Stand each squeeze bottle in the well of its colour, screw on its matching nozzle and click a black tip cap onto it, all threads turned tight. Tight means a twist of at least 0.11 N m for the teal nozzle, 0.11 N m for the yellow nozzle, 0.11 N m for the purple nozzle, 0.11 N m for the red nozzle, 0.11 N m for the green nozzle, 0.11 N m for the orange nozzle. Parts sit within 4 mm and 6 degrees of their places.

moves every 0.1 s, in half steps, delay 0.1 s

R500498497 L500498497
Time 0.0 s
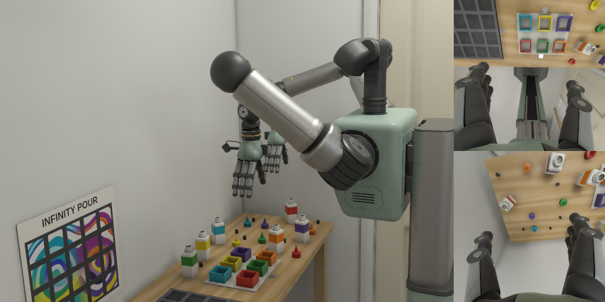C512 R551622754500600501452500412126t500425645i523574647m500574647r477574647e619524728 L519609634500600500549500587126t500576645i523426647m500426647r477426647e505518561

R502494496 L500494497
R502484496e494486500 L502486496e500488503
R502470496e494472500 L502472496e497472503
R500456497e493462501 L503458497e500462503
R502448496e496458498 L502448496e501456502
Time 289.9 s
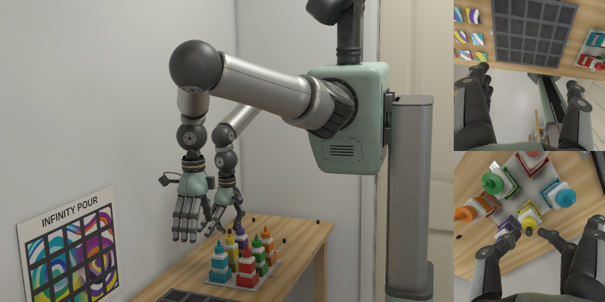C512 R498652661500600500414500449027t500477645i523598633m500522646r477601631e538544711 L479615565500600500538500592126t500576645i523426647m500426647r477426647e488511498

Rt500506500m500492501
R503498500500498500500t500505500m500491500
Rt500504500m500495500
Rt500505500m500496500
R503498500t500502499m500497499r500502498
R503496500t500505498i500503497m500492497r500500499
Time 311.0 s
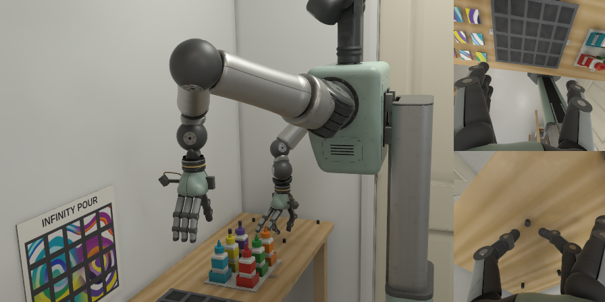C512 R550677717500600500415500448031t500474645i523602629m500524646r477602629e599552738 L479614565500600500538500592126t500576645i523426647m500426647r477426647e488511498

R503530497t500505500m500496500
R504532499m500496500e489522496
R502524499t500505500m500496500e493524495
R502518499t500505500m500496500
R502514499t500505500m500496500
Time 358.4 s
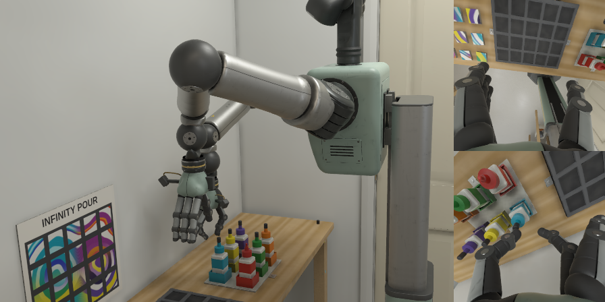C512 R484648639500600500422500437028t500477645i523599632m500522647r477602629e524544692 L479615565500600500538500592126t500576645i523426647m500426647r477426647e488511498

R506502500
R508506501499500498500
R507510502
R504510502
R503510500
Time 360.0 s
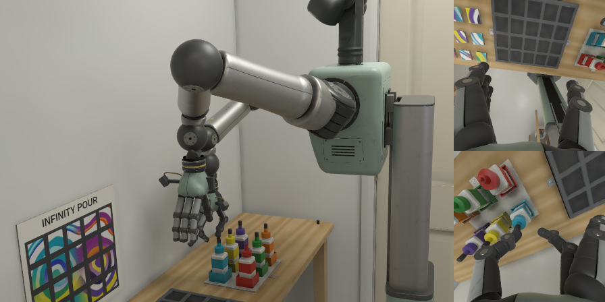C512 R485649639502600501422502438027t500477644i523599632m500522647r477602629e523546690 L479615564500600500538500592126t500576645i523426647m500426647r477426647e488511498

R504504502t500496504
R504496502
R505490503
R515490511
R523494517t500500499e509492519
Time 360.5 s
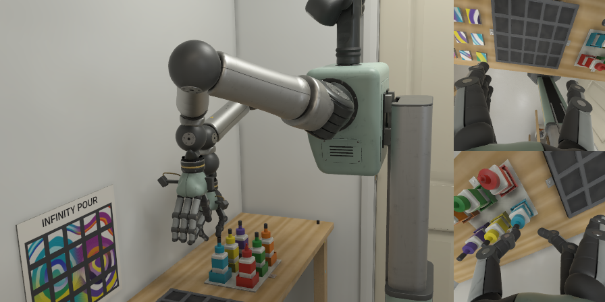C512 R485648639501600500422501437031t500474647i523599632m500522647r477602629e524545693 L479615565500600500538500592126t500576645i523426647m500426647r477426647e488511498

R526498517t500502498
R522504516
R514516509t500502498
R505524503
R501520502
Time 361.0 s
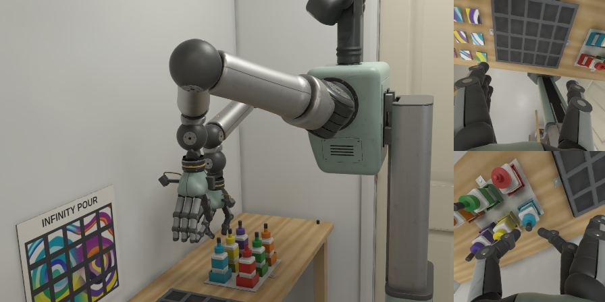C512 R489650643500600500422500437029t500476645i523599632m500522647r477602629e526546696 L479614565500600500538500592126t500576645i523426647m500426647r477426647e488511498

R503512500
R503504500
hold
hold
hold
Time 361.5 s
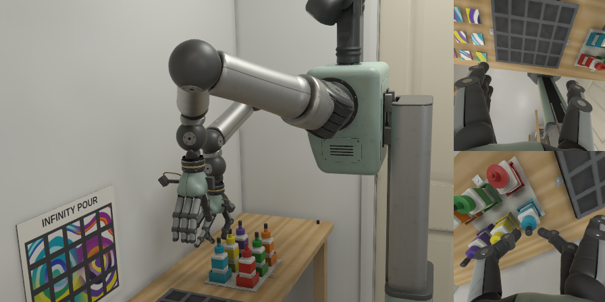C512 R489653643500600500422500437028t500476645i523599632m500522647r477602629e526547696 L479615565500600500538500592126t500576645i523426647m500426647r477426647e488511498

R503498500500502500500t500503500i500503497m500496500
Rt500507500m500492500
Rt500510500m500494500
Rt500505500m500494500
Rt500505500m500495500
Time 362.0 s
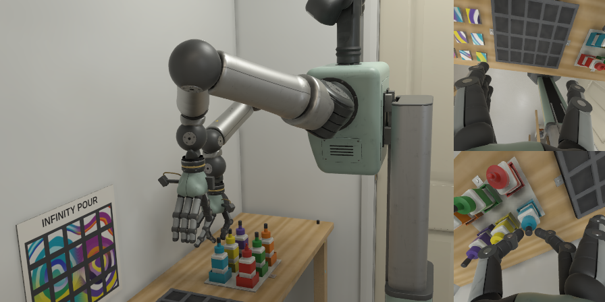C512 R489653642500600500421500438015t500484645i523599633m500516647r477602629e526547696 L479615565500600500538500592126t500576645i523426647m500426647r477426647e488511498

Rt500501500m500496499
Rt500505499i500502498m500491497r500497503
R501496502t500501500i500504496m500498499r500501500
Rt500504499i500503497m500494498r500499501
R503494500t500507497i500501500m500490496r500497503
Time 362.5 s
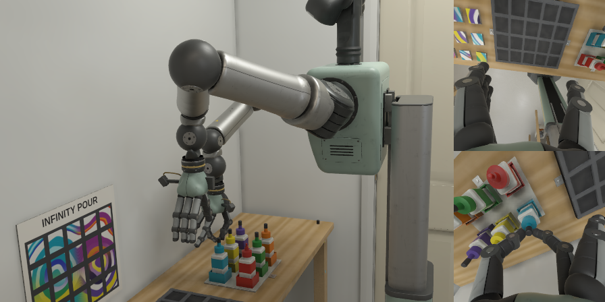C512 R489652643500600500422500438010t500485645i523598633m500512646r477602630e526547696 L479615565500600500538500592126t500576645i523426647m500426647r477426647e488511498

Rt500508497i500497503m500488496r500493506
Ri500494504m500489496r500492506
Ri500494505m500490496r500492506
Rt500505498i500493505m500493497r500494504
Rt500503499i500494504m500496499r500496503
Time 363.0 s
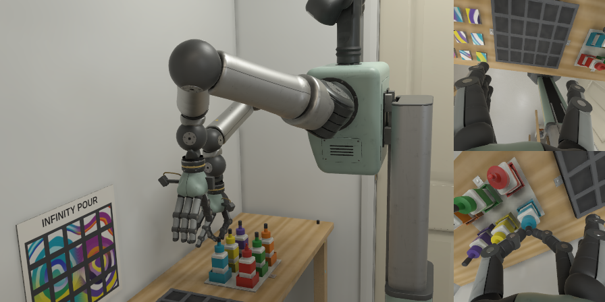C512 R489652642500600500422500438008t500486645i523592638m500511646r477592638e526547696 L479615565500600500538500592126t500576645i523426647m500426647r477426647e488511498

Ri500499501r500498501
Ri500501499r500500499
Ri500503498r500503498
Rt500502500m500497499r500502499
R504502502t500501500m500499500r500500501
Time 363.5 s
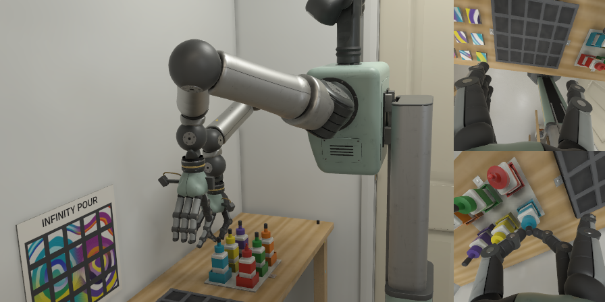C512 R489652642500600500422500438009t500485645i523589640m500512647r477593637e526547696 L479615565500600500538500592126t500576645i523426647m500426647r477426647e488511498

R504504502t500499500i500502499m500501500r500497502
hold
R501500502t500499500i500501499m500501500r500499500
Rt500499500m500501500r500503498
R503498500t500495500i500499500m500504500
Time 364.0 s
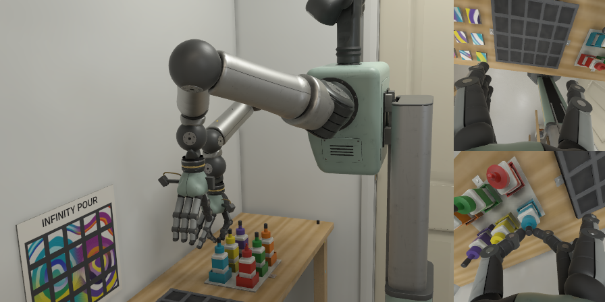C512 R489653643501600500422500438012t500484645i523590639m500514647r477586642e526547696 L479615565500600500538500592126t500576645i523426647m500426647r477426647e488511498

R503494500t500492500i500506496m500508500r500507495
R504482502t500490500i500509493m500510500r500511492
R505462506t500493500i500511492
R514448517501500502500i500505495
R535448541501502502500i500507494e528462545
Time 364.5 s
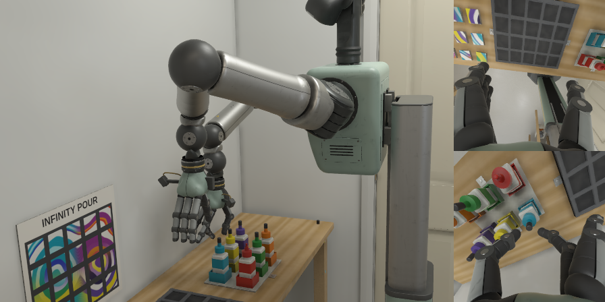C512 R490646644500600500422500438031t500475645i523597634m500523647r477597634e528543698 L479615564500600500538500592126t500576645i523426647m500426647r477426647e488511498

R558458566501504502500i500504496r500504497e548464564
R573478585503506500500r500504496
R583496595503508500500i500504496r500504496
R584508597503508500500i500504496
R584514597503508500500i500504496e590504570
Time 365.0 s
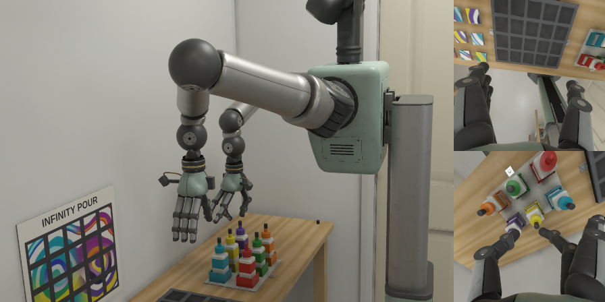C512 R509641666499600502418500443032t500474645i523598633m500524647r477601630e546538720 L479615565500600500538500592126t500576645i523426647m500426647r477426647e488511498

R581518594504508502500e591504562
R581522594506508500500e597506556
R583524595506510500500e604508550
R585530595504510502500e617514547
R581528594504510502500i500504496
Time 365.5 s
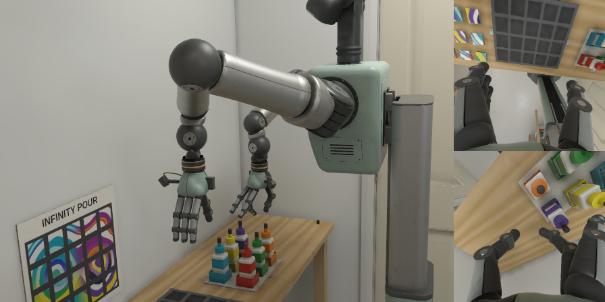C512 R528647690498600506414501449032t500474645i523598634m500524647r477602629e568539733 L479615565500600500538500592126t500576645i523426647m500426647r477426647e488511498

R581530594504512502500
R580532592505512503500
R579532591505510503500
R579532591505510503500
R580534592504510502500i500504496
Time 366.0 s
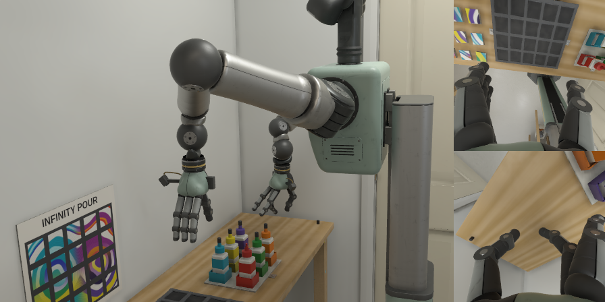C512 R552657718496599510409501459032t500474645i523597634m500524647r477602629e610544739 L479614565500600500538500592126t500576645i523426647m500426647r477426647e488511498

R579534591504510502500
R579536591505510503500
R577536589505508503500
R577536589504508502500i500504497
R579538591504508502500
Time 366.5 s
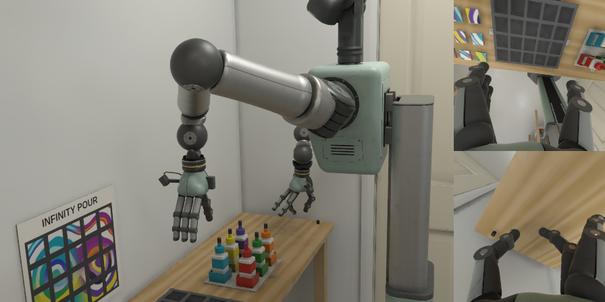C512 R571666741496599513406501466032t500474645i523597634m500524647r477602629e629545734 L479614565500600500538500592126t500576645i523426647m500426647r477426647e488511498

R576536588504506502500
R568532579504504502500i500504496
R559528565503504503500
R543522547i500504497
R529512530501502502500
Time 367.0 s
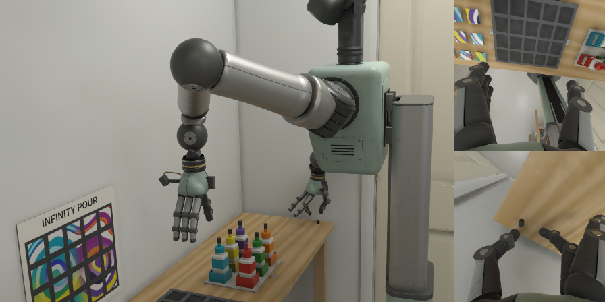C512 R590676764495599516404499471032t500474645i523599632m500524647r477602629e636545732 L479614565500600500538500592126t500576645i523426647m500426647r477426647e488511498

R513504512
hold
hold
hold
hold
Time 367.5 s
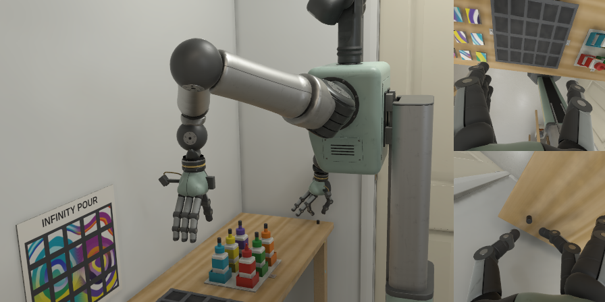C512 R592677765495599516404499472032t500474645i523603629m500524647r477602629e636545732 L479614565500600500538500592126t500576645i523426647m500426647r477426647e488511498

hold
hold
R499498496
R498498494
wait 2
R502500496t500501500m500498500
R502514496t500505500m500495500
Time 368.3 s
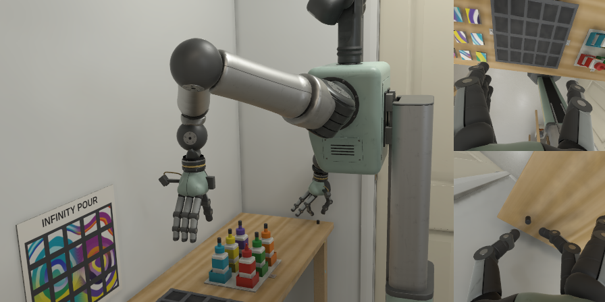C512 R591677765495599516404499472032t500474645i523603629m500524647r477602629e635545732 L479614565500600500538500592126t500576645i523426647m500426647r477426647e488511498

R500528494t500506500m500494500
R499530496t500506500m500494500
R502524496502500499500t500506500m500493500
R502518496t500506500m500493500
R502514496t500506500m500493500
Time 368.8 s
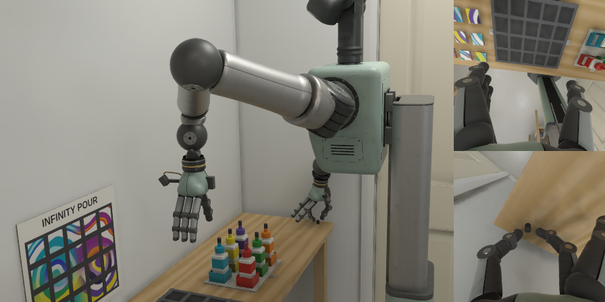C512 R591684764495598517404500472017t500481645i523603629m500516647r477602629e629547734 L479614565500600500538500592126t500576645i523426647m500426647r477426647e488511498

Rt500506500m500493500
Rt500506499m500493499
R502498499t500502499i500499501m500495498
Rt500503498i500495504m500493496r500497503
Ri500494505r500495504
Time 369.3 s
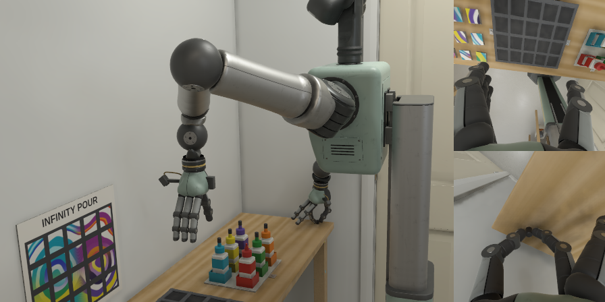C512 R591685764495598517404500472009t500485645i523603629m500511648r477602629e628548735 L479614565500600500538500592126t500576645i523426647m500426647r477426647e488511498

Ri500494505m500494497r500494505
Ri500494505m500495498r500494505
Ri500494504r500495504
Ri500495504r500494504
hold
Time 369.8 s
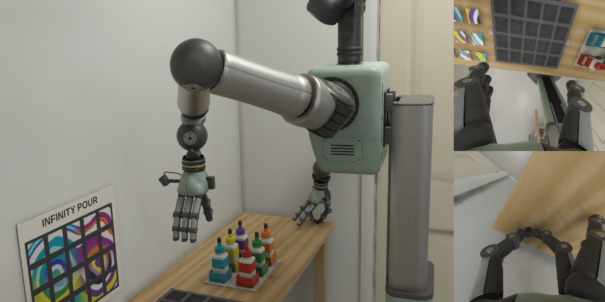C512 R591685764495598517404500472008t500485645i523593637m500511647r477594636e628548735 L479614565500600500538500592126t500576645i523426647m500426647r477426647e488511498

R499494496
R496480490
R490462479i500500499
R476454457
R459452432
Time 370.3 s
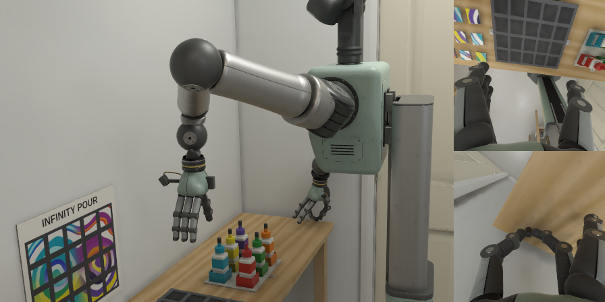C512 R589679760495598517404500472008t500485645i523591638m500511647r477591638e633546733 L479614565500600500538500592126t500576645i523426647m500426647r477426647e488511498

R449450414i500499500
R444450405
R443454404
R440454401
R442458402
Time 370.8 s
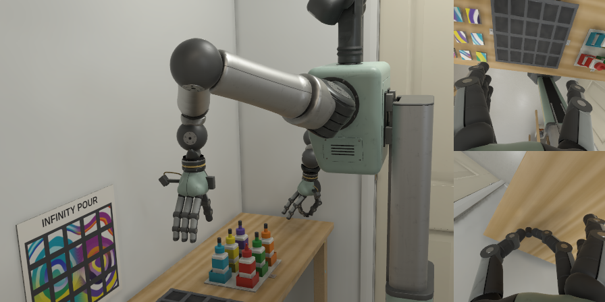C512 R574666735495598517404500472008t500485645i523590638m500511647r477591638e633545733 L479614565500600500538500592126t500576645i523426647m500426647r477426647e488511498

R439458399
R440462401
R441462398
R439464396
R442466399499502498500
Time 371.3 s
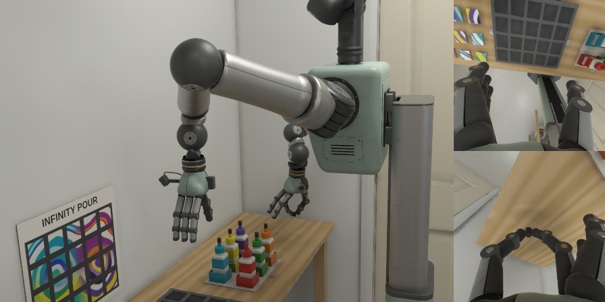C512 R557656707494598517404500471008t500485645i523590638m500511647r477591638e609549738 L479614565500600500538500592126t500576645i523426647m500426647r477426647e488511498

R441466398
R439468396e324494480
R439470394e302460458
R439472396e305440434
R441476398e331448419
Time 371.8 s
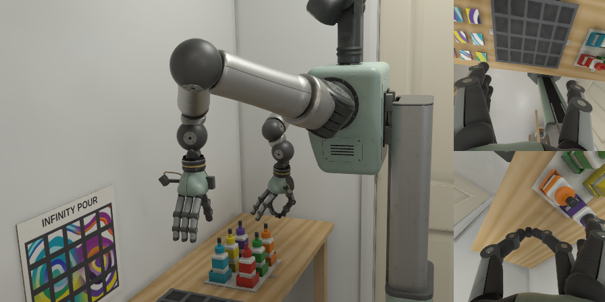C512 R540648680495598517404500472008t500485645i523590638m500511647r477591638e561544729 L479615565500600500538500592126t500576645i523426647m500426647r477426647e488511498

R441478398e355456403
R439480394e372462392
R441484395e396466389
R438490392e414478392
R441496395e433498402
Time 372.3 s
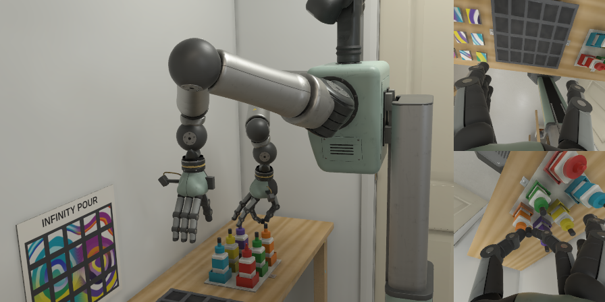C512 R523644652495598517404500472008t500485645i523590638m500511647r477591638e529534700 L479615565500600500538500592126t500576645i523426647m500426647r477426647e488511498

R444500405e448510410
R455510420
R466514439
R480514462
R491508481
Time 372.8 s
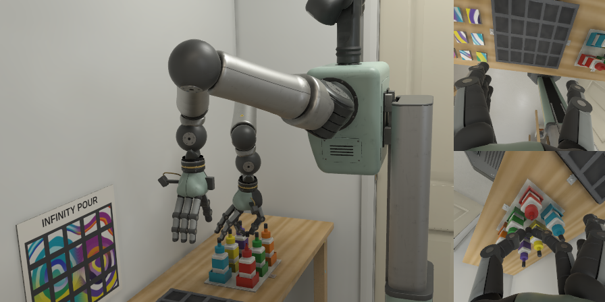C512 R511646632495598517404500472008t500485645i523590638m500511647r477591638e519538681 L479615564500600500538500592126t500576645i523426647m500426647r477426647e488511498

hold
hold
hold
hold
hold
hold
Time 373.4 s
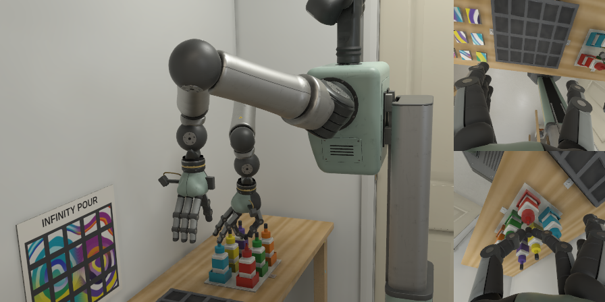C512 R511647631495598517404500472008t500485645i523590638m500511647r477591638e519539681 L479615564500600500538500592126t500576645i523426647m500426647r477426647e488511498

R503500503
R504500505
hold
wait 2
R504502502
R504508502
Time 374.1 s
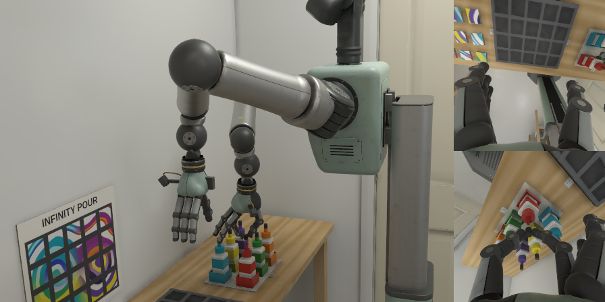C512 R511647632495598517404500472008t500485645i523590638m500511647r477591638e519539681 L479615565500600500538500592126t500576645i523426647m500426647r477426647e488511498

R504512502
R504512502
R504510502
R504510502
R503508500
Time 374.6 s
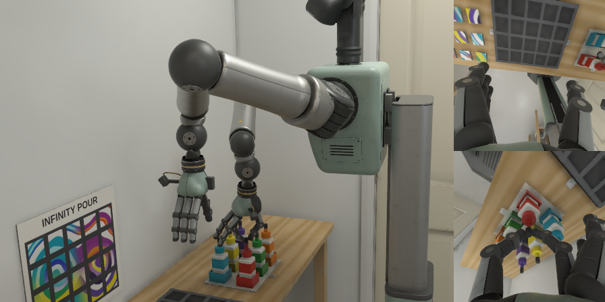C512 R511650632495598517404500472008t500485645i523590638m500511647r477591638e519541681 L479615565500600500538500592126t500576645i523426647m500426647r477426647e488511498

R503508500
R501510502
R501510502
hold
hold
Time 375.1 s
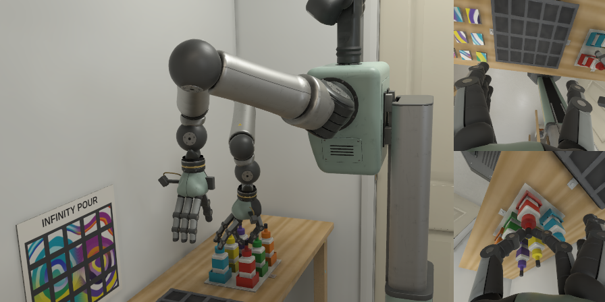C512 R511652632495598517404500472008t500485645i523590638m500511647r477591638e519543681 L479615565500600500538500592126t500576645i523426647m500426647r477426647e488511498

hold
hold
Rm500497499
R503500500498502501500t500501500m500499500
Rt500499500m500501500
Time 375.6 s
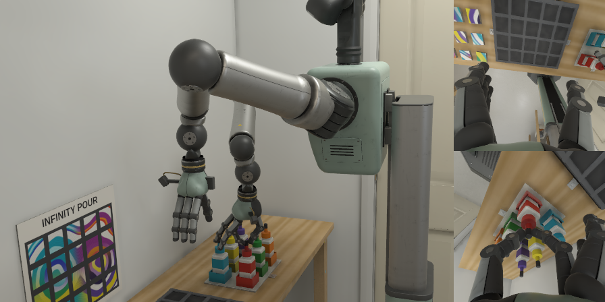C512 R511652632495598517404500472008t500485645i523590638m500511647r477591638e519543681 L479615565500600500538500592126t500576645i523426647m500426647r477426647e488511498

R504498502500498500500
Rt500499500m500501500
R501496502t500498500m500501500
R501490502t500496500m500503500
R501482502t500493500i500504498m500508500r500504498
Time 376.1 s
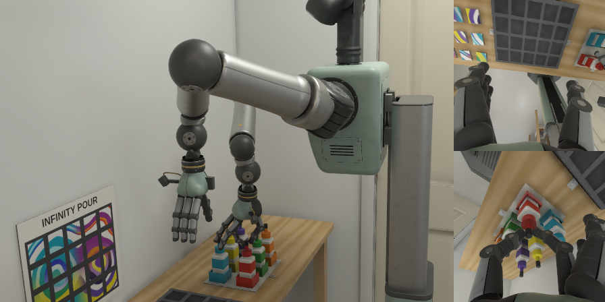C512 R511652632495599516404500472012t500483645i523590638m500513647r477591638e519542681 L479615565500600500538500592126t500576645i523426647m500426647r477426647e488511498

R504478502t500493500i500507496m500509500r500508495
R501478502499500498500t500495500i500507495r500509494
R490484501492500497500t500498500i500508494r500507494e508488522
R477490498482500494500e517492544
R473498500476500494500i500505496r500504496e522500547
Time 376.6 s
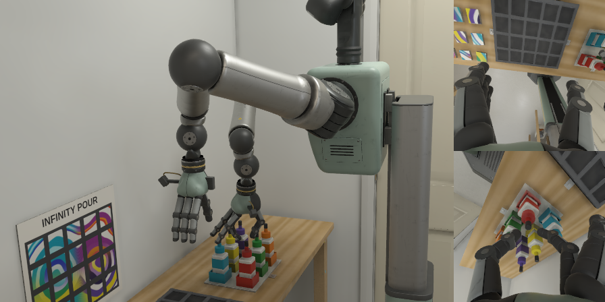C512 R510647631497599512404500472027t500476645i523599632m500522647r477599632e521539686 L479615564500600500538500592126t500576645i523426647m500426647r477426647e488511498

R477502501479500494500e520506541
R489502502487500498500e512510526
hold
R504500499
hold
